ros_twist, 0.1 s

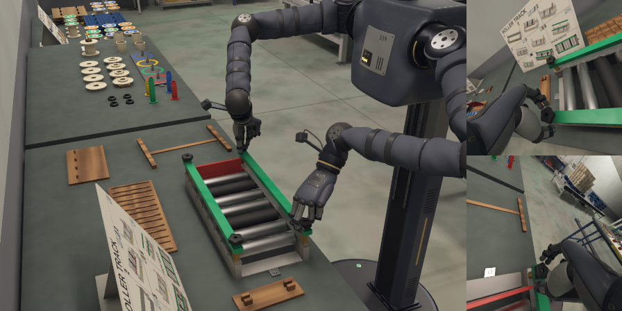R 459 -164 116, 0 0 -100, -59 -81 0, 40, tips 15 19 124, 24 74 125, 6 75 125, -10 41 66, -21 39 60. L 460 261 117, 1 0 -100, -89 -46 -1, 41, tips 15 -19 125, 24 -74 125, 7 -75 125, -10 -40 66, -21 -39 60. Base. Camera 942 1092 830, -29 -82 -49, -94 35 -2

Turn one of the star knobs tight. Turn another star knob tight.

right_twist: {linear: {x: 0.001, y: 0.008, z: -0.006}, angular: {x: 0.00, y: 0.00, z: 0.00}}
right_gripper: {position: 0.040}
right_thumb: {thumb_x: 0.000, thumb_y: 0.000, thumb_z: 0.000}
right_index: {index_x: 0.000, index_y: 0.000, index_z: 0.000}
right_middle: {middle_x: 0.000, middle_y: 0.000, middle_z: 0.000}
right_ring: {ring_x: 0.000, ring_y: 0.000, ring_z: 0.000}
right_little: {little_x: 0.000, little_y: 0.000, little_z: 0.000}
left_twist: {linear: {x: 0.000, y: 0.000, z: 0.000}, angular: {x: 0.00, y: 0.00, z: 0.00}}
left_gripper: {position: 0.041}
left_thumb: {thumb_x: 0.000, thumb_y: 0.000, thumb_z: 0.000}
left_index: {index_x: 0.000, index_y: 0.000, index_z: 0.000}
left_middle: {middle_x: 0.000, middle_y: 0.000, middle_z: 0.000}
left_ring: {ring_x: 0.000, ring_y: 0.000, ring_z: 0.000}
left_little: {little_x: 0.000, little_y: 0.000, little_z: 0.000}
cmd_vel: {linear: {x: 0.000, y: 0.000}, angular: {z: 0.00}}
